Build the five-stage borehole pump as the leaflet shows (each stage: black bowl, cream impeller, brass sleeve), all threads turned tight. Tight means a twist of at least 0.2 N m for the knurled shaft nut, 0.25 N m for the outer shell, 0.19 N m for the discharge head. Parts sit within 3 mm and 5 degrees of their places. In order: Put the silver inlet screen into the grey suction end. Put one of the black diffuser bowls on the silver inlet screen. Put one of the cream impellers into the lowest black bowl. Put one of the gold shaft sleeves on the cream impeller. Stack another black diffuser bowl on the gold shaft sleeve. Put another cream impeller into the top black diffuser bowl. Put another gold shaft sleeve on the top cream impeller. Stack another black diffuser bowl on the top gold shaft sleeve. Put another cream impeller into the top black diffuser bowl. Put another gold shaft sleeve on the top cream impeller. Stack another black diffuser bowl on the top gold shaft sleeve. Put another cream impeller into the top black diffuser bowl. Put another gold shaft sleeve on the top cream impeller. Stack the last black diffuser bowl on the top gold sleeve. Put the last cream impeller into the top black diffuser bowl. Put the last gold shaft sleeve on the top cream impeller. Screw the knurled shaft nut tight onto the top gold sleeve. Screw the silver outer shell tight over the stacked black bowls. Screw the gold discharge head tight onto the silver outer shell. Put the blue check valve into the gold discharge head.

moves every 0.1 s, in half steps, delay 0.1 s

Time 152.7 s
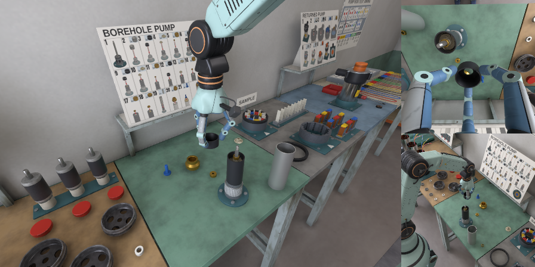C533 R510579362499600500400499491048t500468647i528515646m473516648e557474304

R578466485
R556486489
R536502495
R518504500
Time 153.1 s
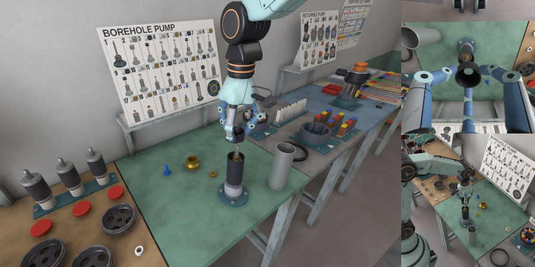C533 R525574359499600500400499491048t500468647i528515646m473516648e567468295

R506502500
hold
hold
hold
R500520500506500500500
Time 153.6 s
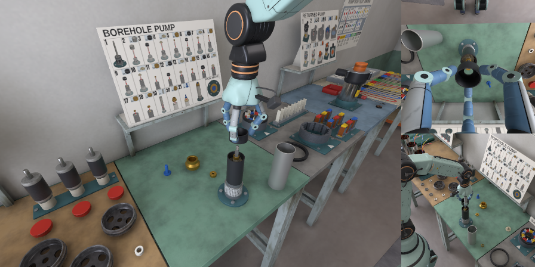C533 R527574359500600500400500491048t500468647i528515646m473516648e567468294

R502542498510500502500
R500554498508500502500
R500556500
R500548500
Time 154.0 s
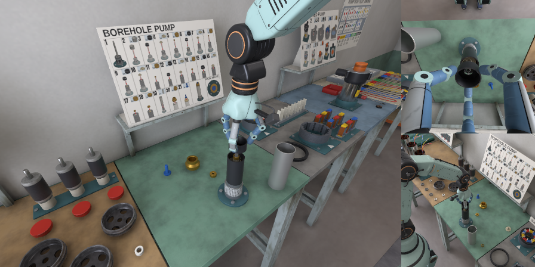C533 R527583359499600505400500492048t500468647i528515646m473516648e566469296

R500534500
R500516498
hold
R500500500
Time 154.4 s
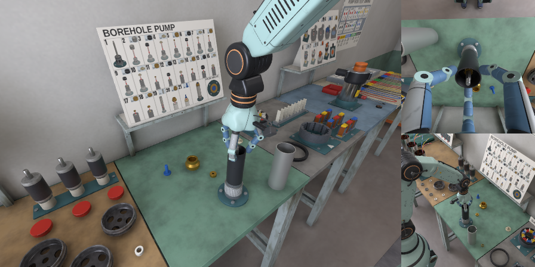C533 R527590358499600505400500492048t500468647i528515646m473516648e564470299

hold
Rt500489500i509505500m490506500
Rt500480499i512507500m487507500
Rt500480499i512507500m487507500
Rt500493500i508505500m493504499
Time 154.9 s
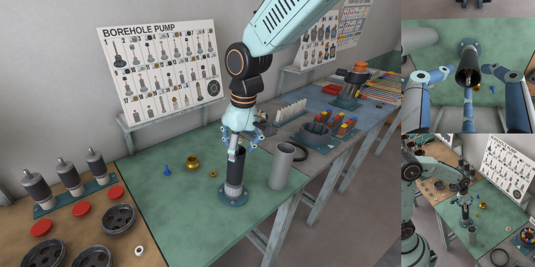C533 R527590359499600505400499492070t500454646i537520646m464521648e564470299

Rt500503501i502502501m498501499
Rt500506501i499501501m501499499
hold
hold
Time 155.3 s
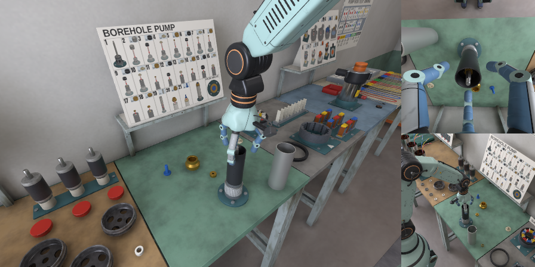C533 R527590359499600505400499492077t500453647i541523646m460523647e564470299

Rt500501500i499499500
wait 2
R500472500t500508493i490494488m511494486
R502446504t500512489
R506442524500502500500t500511488i492496490m507496490
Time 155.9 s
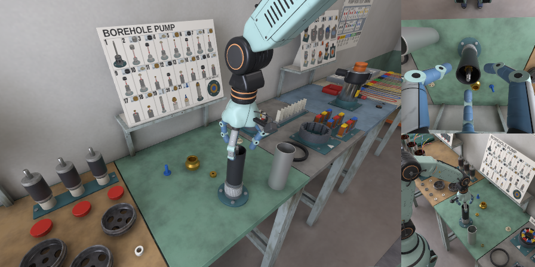C533 R527585359499600505400499492060t500460643i533519641m468518640e565470298

R511452552t500509496i494497499m505497500
R515484576498504498500t500497501i499499497m501500498
R519518588498504498500t500498500
R519536590498504500500t500499496
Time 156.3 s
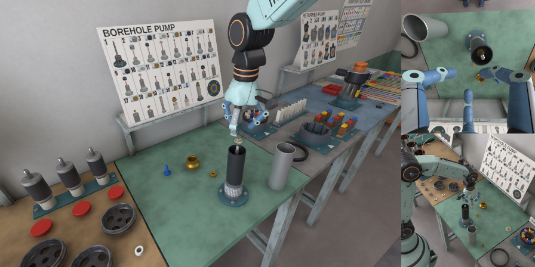C533 R530579371499600504400500494047t500467637i527515634m474515634e565470300

R519544590500506500500t500506496i494497496m505497496
R517550588500506500500t500502498i500501500m499500500
R517552584500504500500t500500499
R517556584500506500500
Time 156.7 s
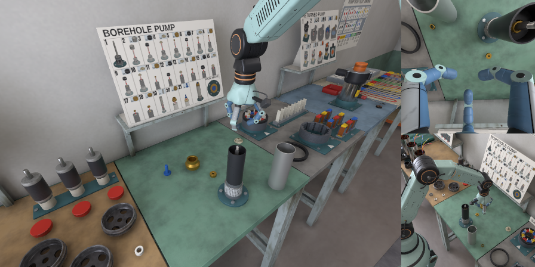C533 R534588391499600502400499498043t500469633i525515632m475515631e561479317

R517556582500506500500
R517558582500506500500i501500500
R517562582500506500500
R515562578500506500500
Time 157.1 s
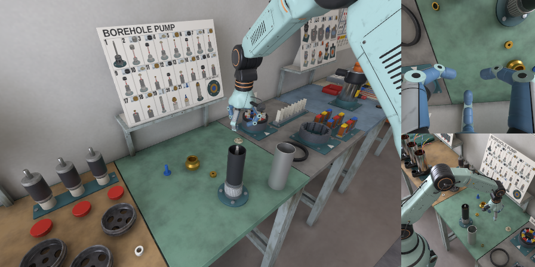C533 R538601409500600501400500502048t500468633i528516633m472516632e559492334

R515564576500506498500
R515566574
R515566570502504500500
R513562562
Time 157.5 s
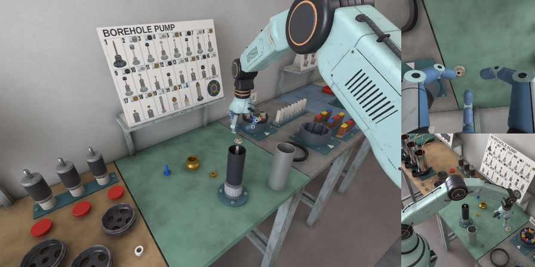C533 R542615425500600499400500505048t500468633i528516633m472516633e559510349

R509556550502504500500
R507546532
R504534518
R500516510
